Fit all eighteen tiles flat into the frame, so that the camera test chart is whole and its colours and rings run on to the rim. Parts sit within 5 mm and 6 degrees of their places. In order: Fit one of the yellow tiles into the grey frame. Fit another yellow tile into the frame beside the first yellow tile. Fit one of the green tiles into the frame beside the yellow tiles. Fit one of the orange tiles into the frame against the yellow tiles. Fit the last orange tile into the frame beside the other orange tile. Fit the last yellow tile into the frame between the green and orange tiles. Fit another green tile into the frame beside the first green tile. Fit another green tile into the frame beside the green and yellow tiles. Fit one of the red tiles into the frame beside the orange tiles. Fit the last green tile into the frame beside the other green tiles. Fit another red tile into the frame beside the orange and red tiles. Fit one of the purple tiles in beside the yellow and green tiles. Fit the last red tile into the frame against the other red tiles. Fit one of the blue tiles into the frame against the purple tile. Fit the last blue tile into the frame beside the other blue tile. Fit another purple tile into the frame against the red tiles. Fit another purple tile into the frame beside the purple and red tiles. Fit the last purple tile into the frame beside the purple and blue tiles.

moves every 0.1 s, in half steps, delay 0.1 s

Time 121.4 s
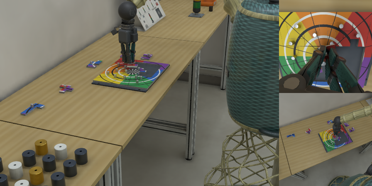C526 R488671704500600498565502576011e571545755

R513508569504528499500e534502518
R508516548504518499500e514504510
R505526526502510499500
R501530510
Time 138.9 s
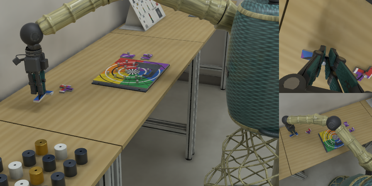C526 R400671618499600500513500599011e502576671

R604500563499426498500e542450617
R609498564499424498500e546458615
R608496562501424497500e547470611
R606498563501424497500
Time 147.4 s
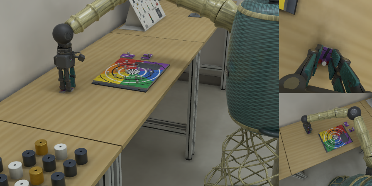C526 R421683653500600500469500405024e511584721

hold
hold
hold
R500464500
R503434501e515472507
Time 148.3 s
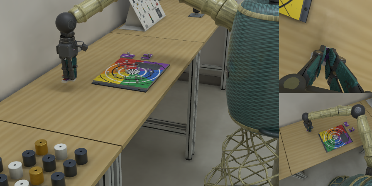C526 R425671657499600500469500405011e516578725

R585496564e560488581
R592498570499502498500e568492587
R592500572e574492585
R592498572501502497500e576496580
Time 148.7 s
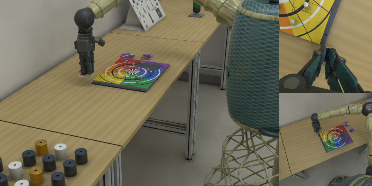C526 R444671671499600499468499405011e529575742

R594498571501504497500e582500580
R594500571e587506580
R595500573501502497500e590510577
R595500573501502497500e594518576
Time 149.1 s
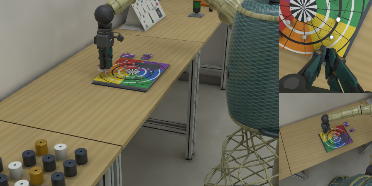C526 R462671685499600499466499406011e547575760

R594498571501502497500e597526572
R592498572501502497500e603534570
R592500572501502497500
R592500570501502497500
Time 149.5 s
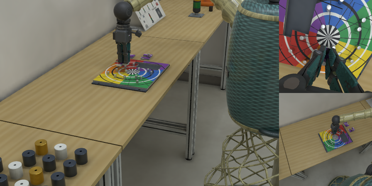C526 R485671703499600500464499407011e569580777

R583500562501502497500
R569500552501502497500
R549508538
R532518525
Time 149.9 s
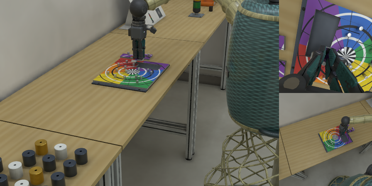C526 R501671715499600499463499407011e592593789

R517528513
R506532506e504522507
R503526501e499516504
R500514500e501504502
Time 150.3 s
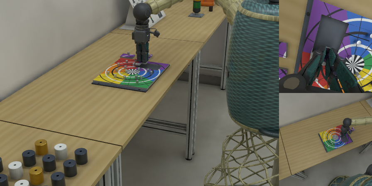C526 R505678718501600500463500407011e597599792

R500504500
hold
hold
R500500500500502500500
R500502500
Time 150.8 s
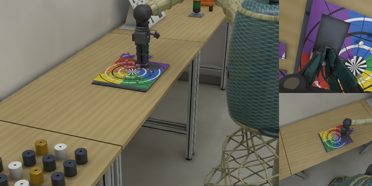C526 R505679718500600500463500407011e597600792

R500506500501502502500
R499510498
R499510498
R500510500
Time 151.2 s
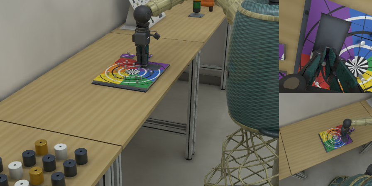C526 R505680718500600500462500408011e597600792

R500508500
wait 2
R499500498500500500510
R500500500500500500507
hold
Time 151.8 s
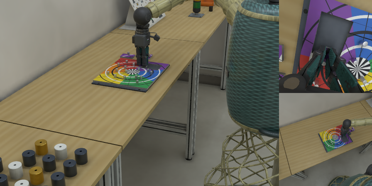C526 R505682718500600500462500408011e597600792

hold
R499500498
hold
hold
hold
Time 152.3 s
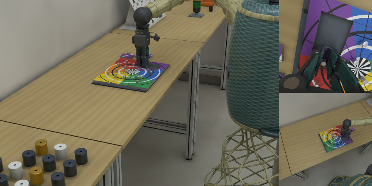C526 R505682718500600500462500408018e596600792

R500472500
R501448502500500500509
R508454518500504500500
R516472541500510500500
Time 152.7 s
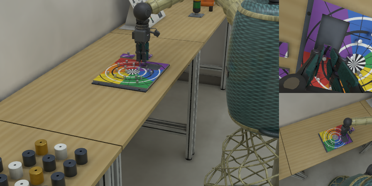C526 R505675719499600500461500408024e598600792

R526488576499516498500
R535496602499522498500
R538500605502524499500
R535502596502522499500
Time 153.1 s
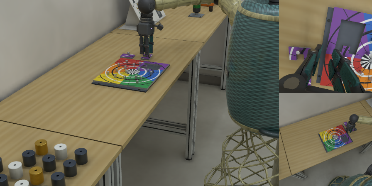C526 R511672737499600499449499414027e613616796

R525510574502516499500
R518516547504510499500
R510518524503506497500
R505518509
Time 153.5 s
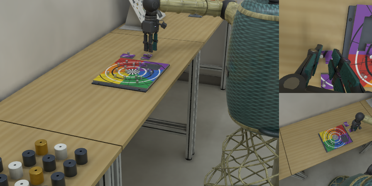C526 R516675751499600499440499420027e625637796

hold
hold
R499500498
hold
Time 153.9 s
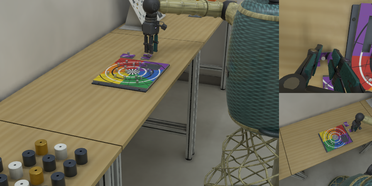C526 R517677752500600500440500420027e626638796

hold
hold
R500510500e504498501
R501520502e506500500
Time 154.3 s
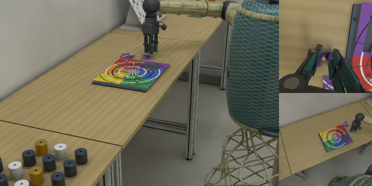C526 R517678752500600499440500420027e627638796

R501526502
R500524500
R502516499
R501506497
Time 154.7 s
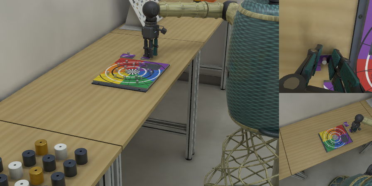C526 R517683753501600500440500420027e627638796

hold
hold
R500498500501500502480
hold
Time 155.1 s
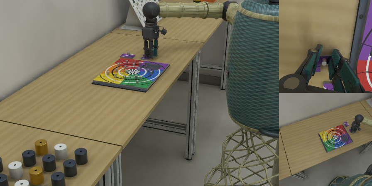C526 R517683753500600500440500420027e628639796

hold
R499500498
hold
hold
R502466499
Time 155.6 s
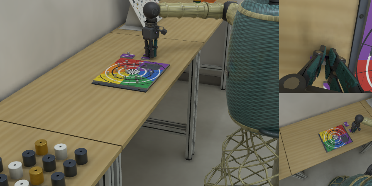C526 R517683753500600500440500420011e628639796

R501434496
R500438481499502498500
R498460463
R497480436500504500500
